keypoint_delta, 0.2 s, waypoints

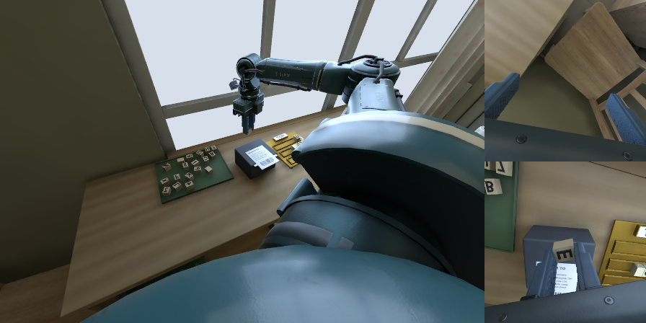R 23 383 554, 1 100 -1, 63 1 78, 23. L -507 247 124, 0 100 0, -65 0 -76, 110. Base. Head -50 45. Camera 1296, 0 71 71, 100 0 0

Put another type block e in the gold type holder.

R554506521509500526491499474 L500500500 B500500500
